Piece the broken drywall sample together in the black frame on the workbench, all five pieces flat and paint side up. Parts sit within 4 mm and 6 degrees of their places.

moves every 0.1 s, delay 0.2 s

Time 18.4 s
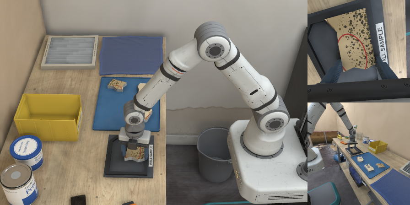C543 R482804500500600500598500482074e543674504

R500500500500500500508
hold
hold
hold
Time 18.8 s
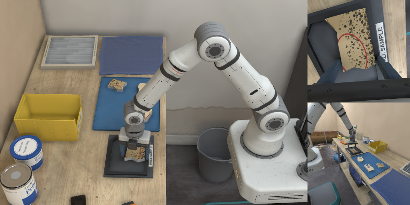C543 R482804500501600500598500482084e543674504

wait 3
R500492500
R500484500
R501476502500502500500
R502473506500505500511
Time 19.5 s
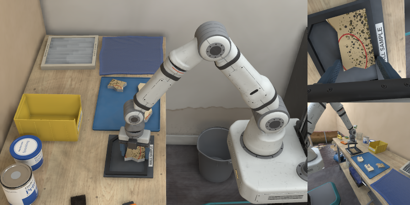C543 R482802500500600500598500482082e543673504

R502476518500514500500
R503483531500525500522
R504492544500535499500
R505497551500540500500
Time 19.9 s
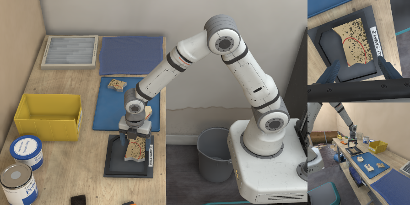C543 R483792505500600500595500469091e550669506

R506500555500542500500
R506501556500543500500
R506501556500543500500
R506500555501543500500
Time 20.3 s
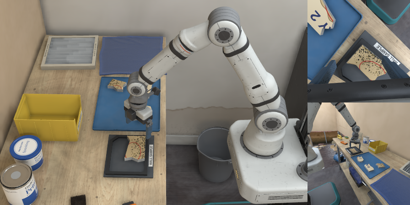C543 R485791525500600500563500423104e552667515

R505500554501542500500
R505501551500541500500
R504506543500534500500
R504511532500525499500
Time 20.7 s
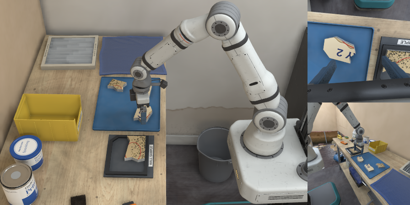C543 R488791548500600500508500400104e553668525

R502517517501514499500
R500520506
R500518500
R500512500
